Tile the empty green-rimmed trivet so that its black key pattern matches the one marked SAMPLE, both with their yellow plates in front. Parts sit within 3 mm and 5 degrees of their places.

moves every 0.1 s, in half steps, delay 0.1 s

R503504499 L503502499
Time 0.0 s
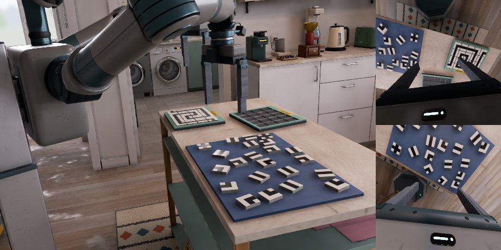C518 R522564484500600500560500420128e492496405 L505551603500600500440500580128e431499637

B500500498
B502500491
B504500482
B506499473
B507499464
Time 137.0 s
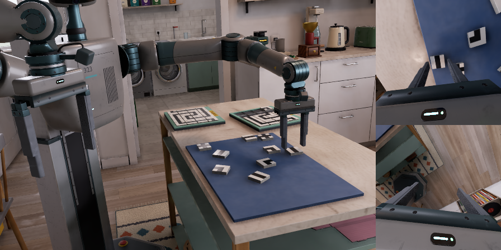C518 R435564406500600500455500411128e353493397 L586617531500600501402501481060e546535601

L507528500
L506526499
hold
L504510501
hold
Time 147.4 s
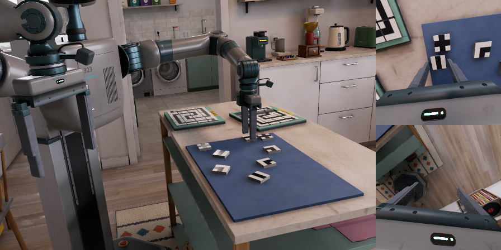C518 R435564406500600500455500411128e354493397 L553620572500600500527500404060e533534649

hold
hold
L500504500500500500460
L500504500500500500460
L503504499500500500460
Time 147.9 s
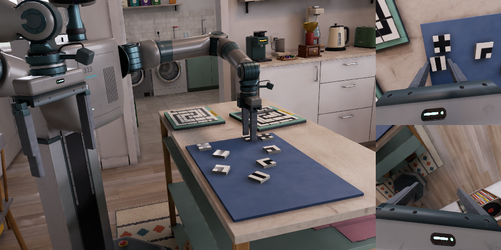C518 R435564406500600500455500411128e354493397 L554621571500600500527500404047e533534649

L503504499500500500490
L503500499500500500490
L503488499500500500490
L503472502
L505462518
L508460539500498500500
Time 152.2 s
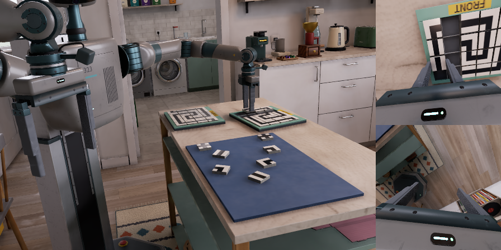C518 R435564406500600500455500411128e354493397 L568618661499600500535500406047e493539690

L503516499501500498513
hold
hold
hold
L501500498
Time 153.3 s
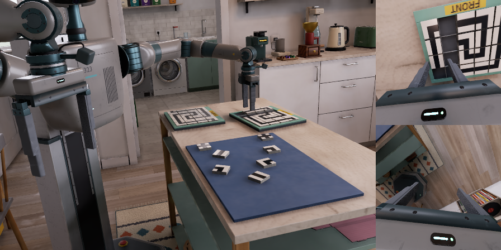C518 R435564406500600500455500411128e354493397 L568615659501600500531500405060e493539690

L492486372499540502500
L491494356500542500500
L491500349500542500500
L489502348500542500500
Re477514502 L488502345499542502500e557490454
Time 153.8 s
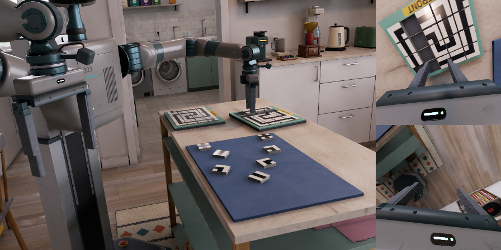C518 R435564406500600500455500411128e354493397 L566612636500600500505500400060e502538684

L488502345499542502500e562486448
L489502344499542502500
L488502345500542500500
L488504345500542500500
L488504345500542500500
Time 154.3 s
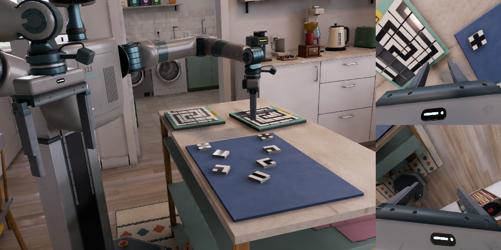C518 R435564406500600500455500411128e354493397 L564612605500600500477500403060e517536671

L490504346499542502500e566490412
L491504345497542501500e565486404
L491502345497542501500
L489502344498544499500
L488502345500544500500
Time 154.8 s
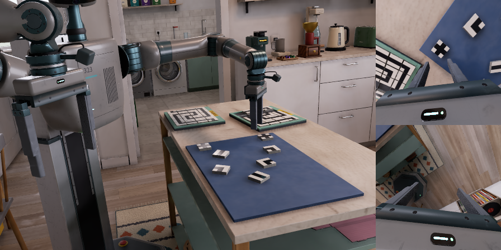C518 R435564406500600500455500411128e354494397 L562612575500600500450500413060e532535651

L488504345500544500500
L490504346500542500500
L490504346499542502500
L491504345497542501500e531494371
L490504346498542499500e524490371
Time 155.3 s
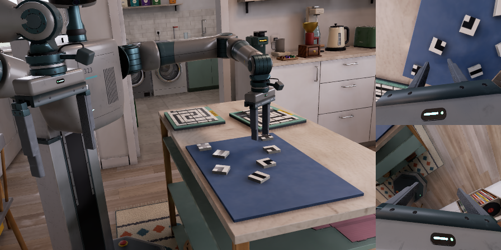C518 R435564406500600500455500411128e354494397 L560612545500600501427500431060e543535625

L490510354498542499500
L491516366498542499500
L494522390500538500500
L496526416498534499500
L499526444498524499500
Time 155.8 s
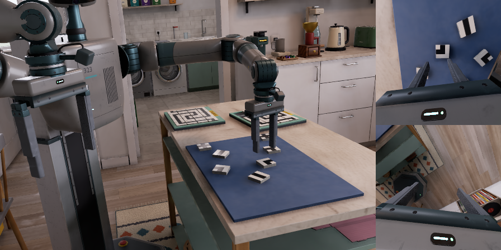C518 R435564406500600500455500411128e354493397 L558614518500600500411500454060e546536599

L501524467
hold
L502512494500504500500
L504506498
hold
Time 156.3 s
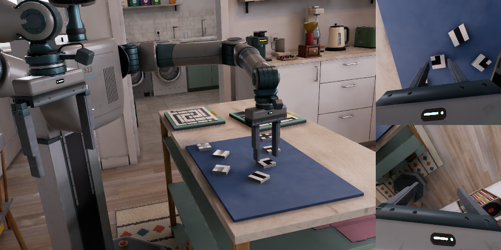C518 R435564406500600500455500411128e354493397 L557617510500600500407500464060e546539592

hold
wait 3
L505504503
hold
hold
hold
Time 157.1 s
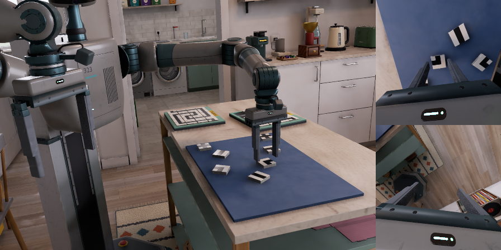C518 R435564406500600500455500411128e354493397 L557617510500600500406500465060e546539592

hold
L503516499
L502528501499498502500
L502532501
L502526501
L503516499
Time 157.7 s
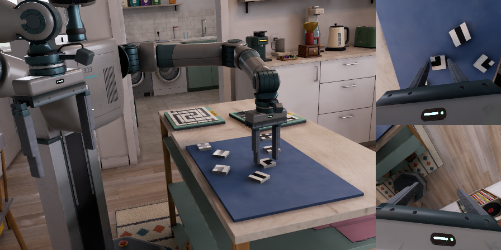C518 R435564406500600500455500411128e354493397 L557620511500600500407500464060e546540592

L503510499
hold
L503504499500500500460
L503504499500500500460
L503504499500500500460
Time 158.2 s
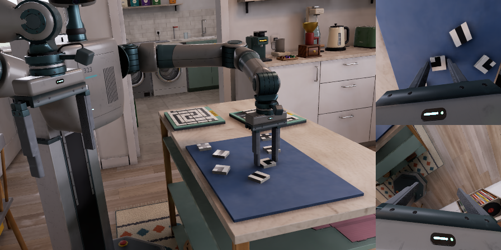C518 R435564406500600500455500411128e354493397 L557621510500600500407500464047e546541592

L504504501500500500490
L503502499500500500490
L503488499500500500490
L502472504
L504462519500492500500
L504460541499482502500
L503466572499472502500
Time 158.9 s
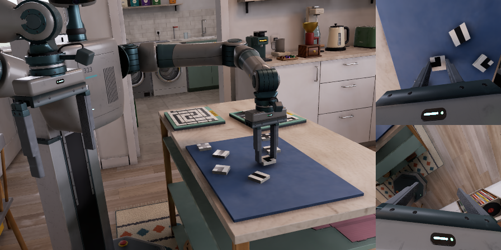C518 R435564406500600500455500411128e354493397 L557618511500600500407500463047e546539593

L502474598499464502500e496472606
L502486622500460500500e490476626
L502494636502458501500e482476642
L501500645502458501500
L500500647501458503500
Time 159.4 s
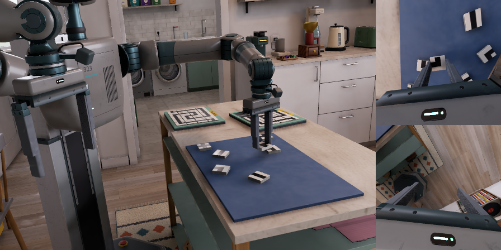C518 R435564406500600500455500411128e354493397 L557613530501600499418500443047e545535612

L502500648501458503500
L502500648501456503500
L501502650502456501500
L501502650502456501500
L501502650502458501500e425492640
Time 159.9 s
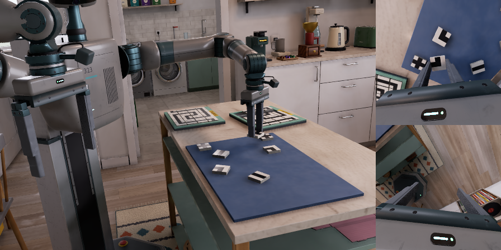C518 R435564406500600500455500411128e353494397 L557612559500600499438499422047e538535639

L502502648500458500500
L502502648500458500500
L502502648502458501500
L502500648502458501500
L502500648502458501500
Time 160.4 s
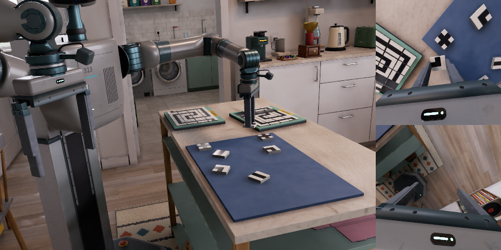C518 R435564406500600500455500411128e354494397 L557612588500600499462499407047e523536663

L501502650502458501500
L501502650502458501500
L501502650502456501500
L502500648500456500500
L502500648500456500500
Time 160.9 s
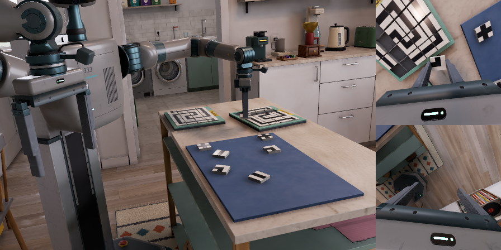C518 R435564406500600500455500411128e354493397 L557611617500600499490499400047e506538681

L500502647500458500500
L500508640502458501500
L501514628503458499500
L502520605503462499500
L500526582503466499500
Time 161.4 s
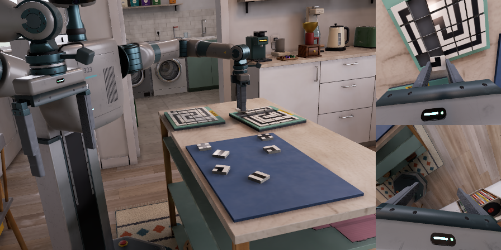C518 R435564406500600500455500411128e354493397 L556612645500600499519499402047e489539692

L500526553502476501500
L500522532
L503514514500494500500
hold
hold
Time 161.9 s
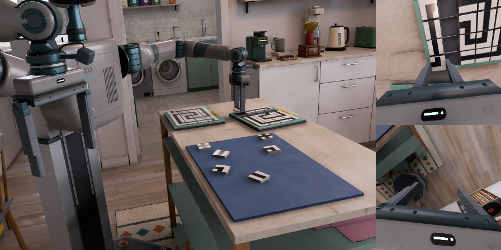C518 R435564406500600500455500411128e354493397 L556616657500600500535500406047e485539694

hold
hold
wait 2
Re476514500 L501502496e476508510
hold
hold
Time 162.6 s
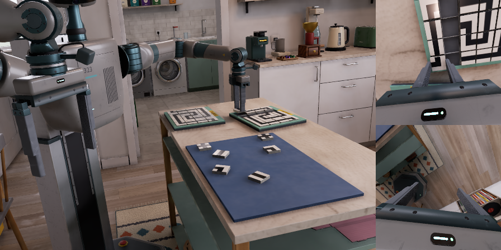C518 R435564406500600500455500411128e354493397 L556616657500600499535499406047e484539694

L499502497
hold
hold
hold
L503510499502498501500
L503518499
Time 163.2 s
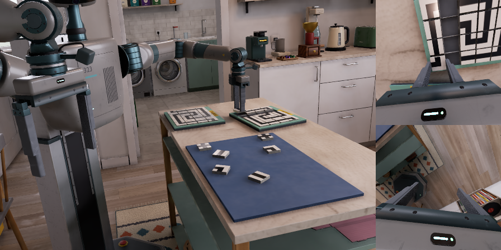C518 R435564406500600500455500411128e354493397 L556616657500600499535499406047e484540694

L503524499
L503522499
L501518498
L501514498501500498513
L501510498
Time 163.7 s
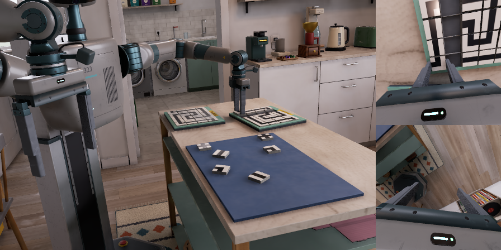C518 R435564406500600500455500411128e354493397 L556620657500600500536500407047e485540694

hold
hold
L501502498
L501488498
L501474496
L501464481500506500500
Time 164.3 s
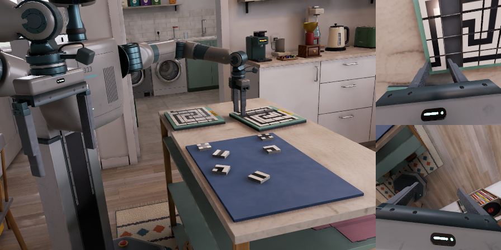C518 R435564406500600500455500411128e354493397 L556620657500600500536500407060e485540694

L501464460500512500500
L499470427499520502500
L498476400499524502500
L494486376502526501500
L493494360502528501500
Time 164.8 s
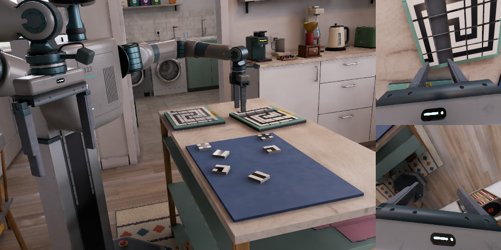C518 R435564406500600500455500411128e354493397 L556613648500600500528500404060e488539692

L491498352500528500500
L491502349499528502500
L491502349499528502500
Re477514502 L492502347499528502500e575488442
L492504347499528502500e578484434
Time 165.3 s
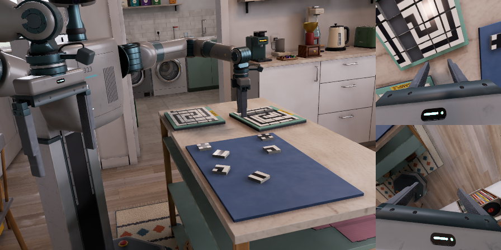C518 R435564406500600500455500411128e354493397 L554612620500600501509501400060e503538683

L493502349498528499500
L492502350498528499500
L491502349500528500500
L491502349499528502500
L492504347499528502500e574488398
